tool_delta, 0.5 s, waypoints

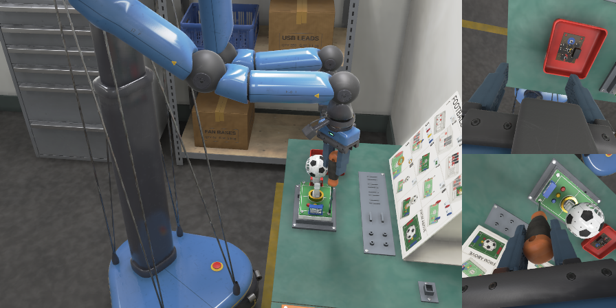R 238 837 1063, 0 100 -1, -61 0 79, 33. L 266 929 1393, 1 100 0, -15 0 -99, 84. Base. Camera 1045, -2 60 80, 100 3 0

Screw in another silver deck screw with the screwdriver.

R501502510500500637467 L501500500500500500500 B500500500
